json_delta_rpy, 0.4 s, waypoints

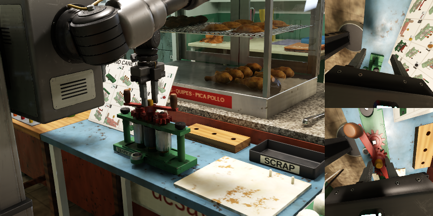R 416 -45 205, 0 0 -100, 100 -3 0, 35. L 407 229 241, 0 0 -100, 100 -3 0, 70. Base. Camera -442 -908 557, 69 65 -30, 67 -74 -5

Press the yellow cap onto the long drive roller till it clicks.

{"right": {"position": {"x": -0.7, "y": 0.3, "z": 11.8}, "grip": 0.29}, "left": {"position": {"x": 0.0, "y": 0.0, "z": -0.1}}, "base": {"forward": 0.2, "left": 0.0, "turn_left": 0.0}}
